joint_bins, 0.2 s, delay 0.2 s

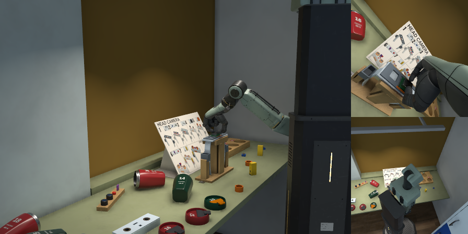R joints -80 -3 131 -26 -94 6, 239 394 989, 27 -11 -96, 51 86 4, 9, tips 22 36 129, 24 73 131, 8 54 78, -13 50 69. Torso joints 720. Base. Camera -1406 485 1327, 99 6 -16, 6 -100 -1

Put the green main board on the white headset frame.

128 128 127 127 130 128 0 128 128 128 128 128 128 128 128 128 128 128 128 128 128 128 128
